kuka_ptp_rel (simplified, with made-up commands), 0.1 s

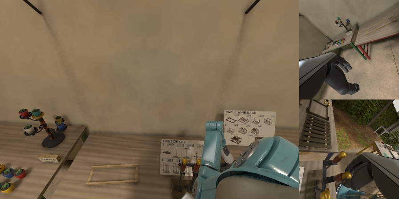R joints 9 7 65 97 -32 -115 104, 127 -567 1078, 19 0 -98, -98 0 -19, 19, tips 14 29 124, 21 63 125, 4 64 125. L joints -63 33 12 104 48 -8 -13, 95 420 983, 0 0 -100, -100 0 0, 49, tips 15 -15 124, 21 -79 126, 4 -79 125. Torso joints 627. Base. Head -41 33. Camera 79 -58 1705, 64 -55 -54, -65 -76 0

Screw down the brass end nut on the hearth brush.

R: PTP_REL {A1 0.03, A2 -0.02, A3 -0.05, A4 -0.05, A5 -0.03, A6 0.02, A7 0.07}
R: GRIP(19.9)
R: SET_thumb({thumb_x -2.1, thumb_y -13.0, thumb_z 3.1})
R: SET_index({index_x 0.8, index_y 8.9, index_z 2.3})
R: SET_middle({middle_x -0.3, middle_y 4.7, middle_z 1.6})
L: PTP_REL {A1 0.06, A2 -0.03, A3 0.03, A4 0.02, A5 -0.03, A6 -0.11, A7 0.00}
